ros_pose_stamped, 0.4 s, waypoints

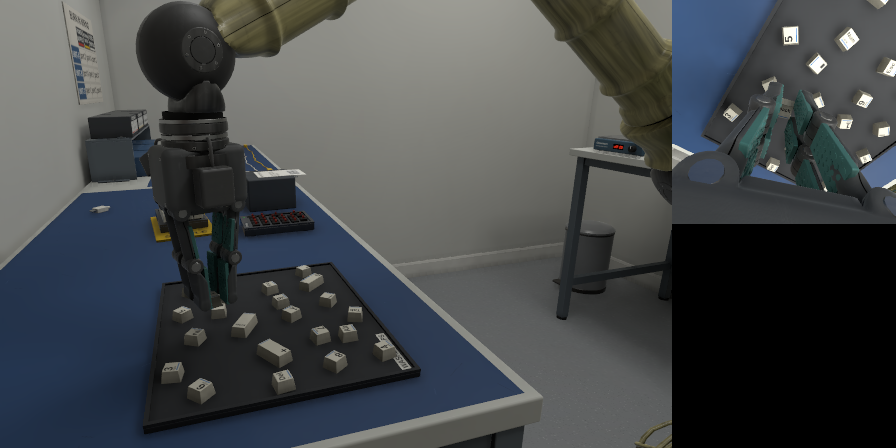R 801 76 932, 0 1 -100, -79 -62 -1, 15. Camera 652 521 1129, 3 -96 -28, -100 -3 -1
pose: {position: {x: 0.8012, y: 0.0765, z: 0.9315}, orientation: {x: -0.899, y: 0.439, z: 0.000, w: 0.003}}
gripper: {position: 0.0147}

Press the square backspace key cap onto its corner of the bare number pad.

pose: {position: {x: 0.8169, y: -0.0638, z: 0.9388}, orientation: {x: -0.965, y: 0.261, z: 0.002, w: 0.000}}
gripper: {position: 0.0000}
